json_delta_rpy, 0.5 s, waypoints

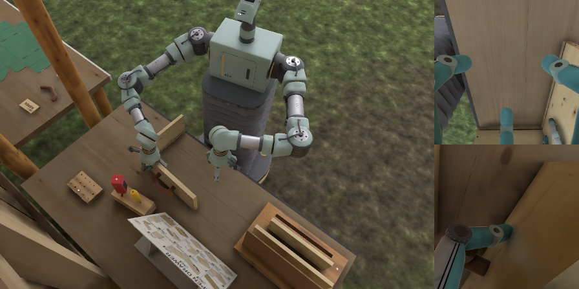R 566 -227 832, 12 -4 -99, -94 33 -13, 57, tips 0 0 137, 46 29 146, -46 30 145. L 489 87 945, 2 1 -100, 98 21 2, 89, tips 0 52 146, 45 -26 146, -46 -26 147. Base. Camera 1054 302 2141, -48 -20 -86, -41 91 2

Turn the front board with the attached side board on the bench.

{"right": {"position": {"x": -0.6, "y": -24.8, "z": 2.2}, "rotation": {"roll": 0.0, "pitch": 0.9, "yaw": -7.8}, "grip": 0.41, "thumb": {"thumb_x": 0.0, "thumb_y": 28.2, "thumb_z": -32.0}, "index": {"index_x": -3.2, "index_y": -26.5, "index_z": -2.6}, "middle": {"middle_x": 6.5, "middle_y": -28.6, "middle_z": -3.5}}, "left": {"position": {"x": -0.1, "y": 0.2, "z": 0.0}, "thumb": {"thumb_x": 0.0, "thumb_y": 0.2, "thumb_z": 0.0}, "index": {"index_x": 0.4, "index_y": -0.1, "index_z": 0.0}, "middle": {"middle_x": 0.0, "middle_y": 0.0, "middle_z": -0.1}}, "base": {"forward": -0.1, "left": 0.1, "turn_left": 0.0}}
